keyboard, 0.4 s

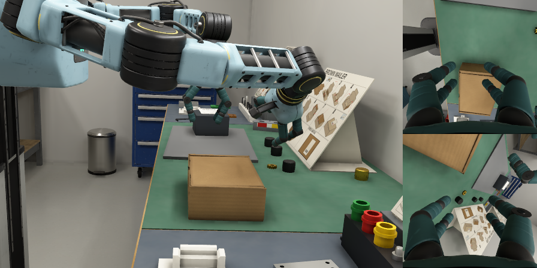R 177 195 989, -8 64 76, -50 -69 53, 65, tips 19 -41 132, 19 41 131, -19 40 131, -19 -40 131. L 17 198 1071, -6 100 -1, 99 6 10, 48, tips 18 32 131, 19 -32 131, -19 -33 131, -19 32 131. Base. Camera 357, 1 22 98, 100 -4 0

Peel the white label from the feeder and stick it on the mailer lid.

B 22 118 3.1
